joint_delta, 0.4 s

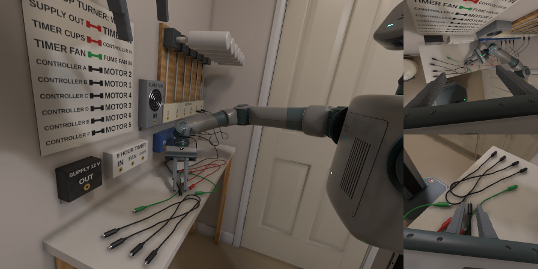R joints 84 34 -99 84 -48 65 -83, 590 -59 22, -34 62 -70, 88 47 0, 28. L joints -31 144 58 82 150 -77 41, 594 164 514, 18 -49 -85, 0 -87 50, 128. Torso joints 656. Base. Camera 336 510 403, 31 -92 -25, -93 -34 10

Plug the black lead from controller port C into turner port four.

R496499499498497497497500 B500500500
